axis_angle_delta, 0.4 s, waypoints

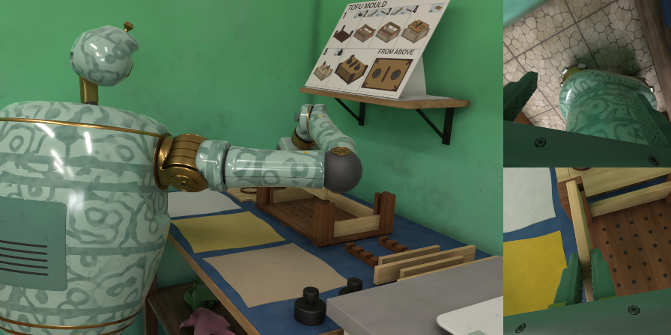R 516 -389 974, 48 38 -79, 62 -79 0, 11. L 325 165 638, 0 0 -100, 0 -100 0, 110. Base. Camera -833 -595 1307, 95 22 -23, 23 -97 2

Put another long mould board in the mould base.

right position: 0.6 1.4 -0.3; rotation: -0.08 -0.09 0.99 1.8; gripper: 0.0
left position: 0.0 0.0 0.0
base: 0.0 0.0 0.0
